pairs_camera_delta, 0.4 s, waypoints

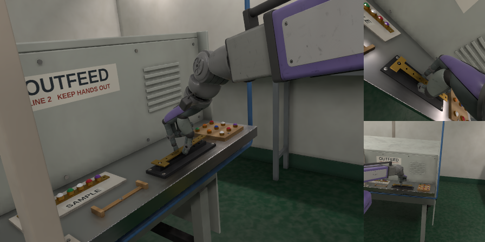R -2 69 704, 14 93 33, -77 -11 63, 0, tips 16 35 122, 16 64 122, 6 33 77, -8 29 69, -17 31 61. Base. Camera 294, -9 -96 -28

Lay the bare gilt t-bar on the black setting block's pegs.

position x=+1 y=+2 z=+1 thumb thumb_x=+0 thumb_y=+6 thumb_z=-2 index index_x=+0 index_y=-4 index_z=-1 middle middle_x=+0 middle_y=+0 middle_z=+0 ring ring_x=+0 ring_y=+0 ring_z=-2 little little_x=+0 little_y=+1 little_z=+1 | base forward=+0 left=+0 turn_left=+0.0
